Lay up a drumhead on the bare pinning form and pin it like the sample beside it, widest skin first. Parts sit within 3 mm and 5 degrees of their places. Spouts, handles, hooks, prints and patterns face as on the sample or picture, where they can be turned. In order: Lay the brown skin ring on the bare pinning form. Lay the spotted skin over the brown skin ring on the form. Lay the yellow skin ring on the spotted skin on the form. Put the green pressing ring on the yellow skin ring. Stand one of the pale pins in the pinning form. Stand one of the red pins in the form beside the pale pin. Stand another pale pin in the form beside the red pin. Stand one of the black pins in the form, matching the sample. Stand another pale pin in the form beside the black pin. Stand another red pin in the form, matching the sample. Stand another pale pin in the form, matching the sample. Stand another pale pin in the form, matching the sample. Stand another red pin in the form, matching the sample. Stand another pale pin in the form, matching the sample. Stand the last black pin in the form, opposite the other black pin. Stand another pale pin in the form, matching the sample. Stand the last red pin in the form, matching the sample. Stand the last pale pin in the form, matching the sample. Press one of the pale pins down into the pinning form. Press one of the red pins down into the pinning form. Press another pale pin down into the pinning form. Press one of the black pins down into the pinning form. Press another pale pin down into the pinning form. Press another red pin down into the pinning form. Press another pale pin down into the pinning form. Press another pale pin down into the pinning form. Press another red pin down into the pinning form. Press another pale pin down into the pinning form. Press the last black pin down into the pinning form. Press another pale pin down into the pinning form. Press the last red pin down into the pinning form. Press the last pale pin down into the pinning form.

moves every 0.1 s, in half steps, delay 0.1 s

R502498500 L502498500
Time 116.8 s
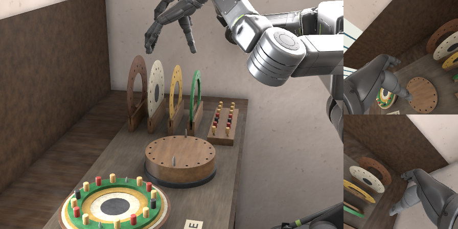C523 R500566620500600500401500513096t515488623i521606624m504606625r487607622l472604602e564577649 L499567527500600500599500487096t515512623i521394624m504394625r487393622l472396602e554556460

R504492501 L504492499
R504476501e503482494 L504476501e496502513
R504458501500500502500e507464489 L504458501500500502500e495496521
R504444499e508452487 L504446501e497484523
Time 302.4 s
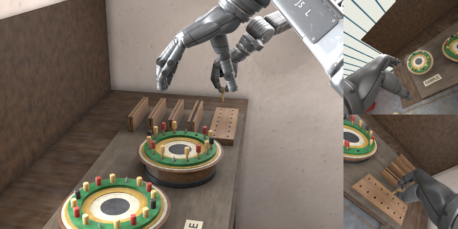C523 R540614575497600500400497504005t515536625i524557626m506557626r490541561l479540555e626554619 L511557421500600500598500479096t515512623i521394624m504394625r487393622l472396602e570549358

R444496387e381564470
R444496389
R445498391
R447500392
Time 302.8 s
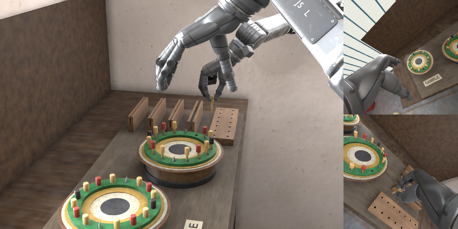C523 R528613552497600500400497504005t515536625i524557626m506557626r490541561l479540555e602567610 L510557421500600500598500479096t515512623i521394624m504394625r487393622l472396602e570549358

R452504402
R463512422
R474522445e452522456
R485522466
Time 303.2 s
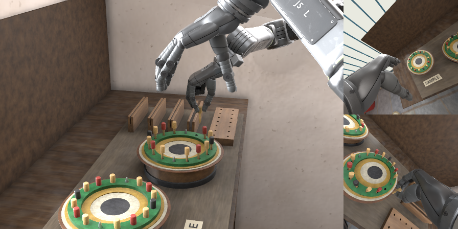C523 R519615533498600500400498504005t515536625i524557626m506557626r490541561l479540555e586574598 L510557420500600500598500479096t515512623i521394624m504394625r487393622l472396602e570549358

R492514483
R499506494
hold
hold
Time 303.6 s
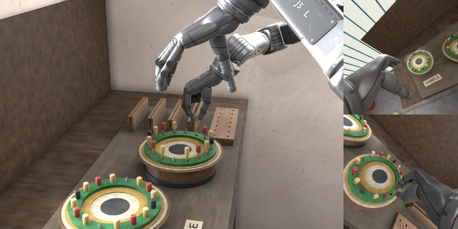C523 R517618529497600500400497504005t515536625i524557626m506557626r490541561l479540555e584576596 L510557420500600500598500479096t515512623i521394624m504394625r487393622l472396602e570549358

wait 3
R503500504
hold
R505498503
hold
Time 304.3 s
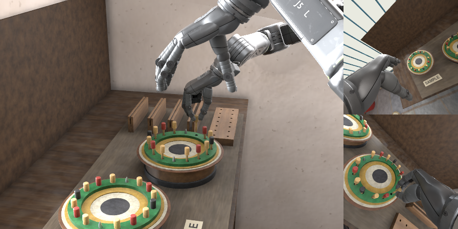C523 R517618529497600500400497504005t515536625i524557626m506557626r490541561l479540555e584576597 L510557420500600500598500479096t515512623i521394624m504394625r487393622l472396602e570549358

R502498502
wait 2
R500502502
R500506502
R502510502
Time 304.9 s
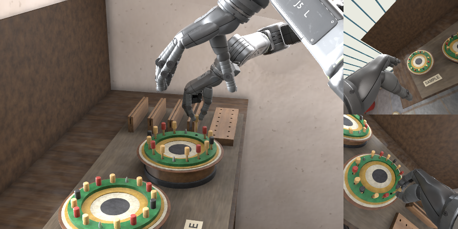C523 R517619529497600500400497504005t515536625i524557626m506557626r490541561l479540555e585576597 L510557420500600500598500479096t515512623i521394624m504394625r487393622l472396602e570549358

R502512502
R502514502
R500516502
R500518500
